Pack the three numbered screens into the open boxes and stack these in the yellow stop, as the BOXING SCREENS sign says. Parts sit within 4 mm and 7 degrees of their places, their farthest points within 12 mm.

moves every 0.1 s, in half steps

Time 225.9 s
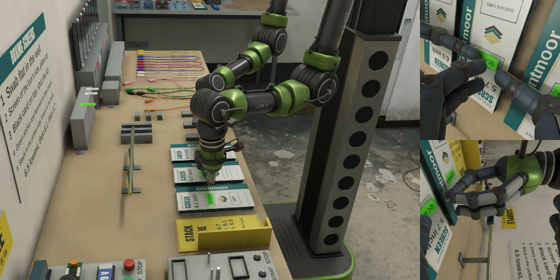C530 R505640491494507400499400493126t500425646i512575646m488574647e560599611 L506652477490581558526559423008t500513646i512488646m488487647e577600508

R503496503 L493494496504494504500t500502500
R503488500 L490490493507490507500
R504482496 L484486491512488508500
R505480491t500494497 L482484490513488509500
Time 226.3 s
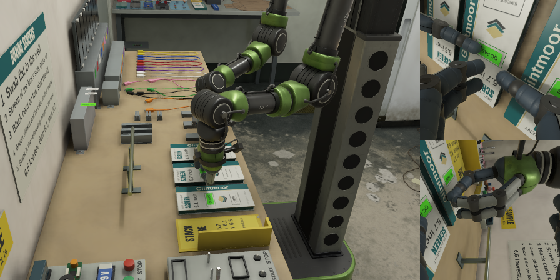C530 R505639490494507400499400493126t500420643i512575646m488574647e561599611 L504651476485578560527562426012t500516646i512486646m488486647e577599508

R506480481t500498498 L481482488513486509500
R507484468t500503501 L479482487513486509500
R507494466t500507503 L481482488513486509500
R504508474t500506503 L479484487513486509500
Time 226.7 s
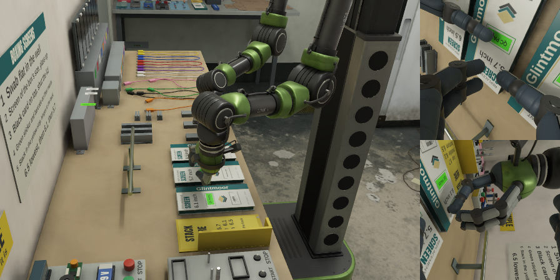C530 R506637486494507400499400493126t500420643i512575646m488574647e560598609 L501648474477573565529569433013t500516646i512486646m488485647e575599505

R502516486 L481482488513486509500
R503522494t500502501 L479482487513486509500
R503518500 L481482488513486509500
R501512501 L481484488515486511500
